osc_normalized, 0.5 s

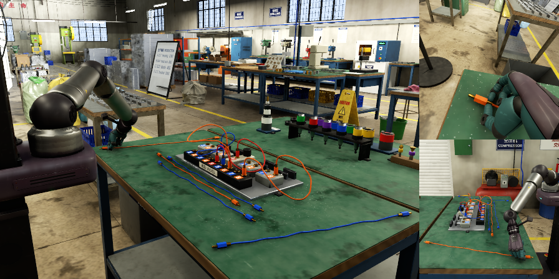R 380 611 -4, -39 10 -91, 24 97 0, 0, tips 18 34 106, 19 55 108, 7 44 67, -10 41 60, -22 41 54. Base. Camera -91 -1014 510, 53 80 -27, 84 -55 0

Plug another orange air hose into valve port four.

[0.002, -0.001, 0.110, 0.000, 0.000, 0.000, 0.99, 0.000, -0.006, 0.001, -0.006, 0.007, 0.004, 0.001, 0.002, 0.000, 0.000, 0.000, 0.000, -0.002, 0.000, 0.007, 0.000, 0.000, 0.000]
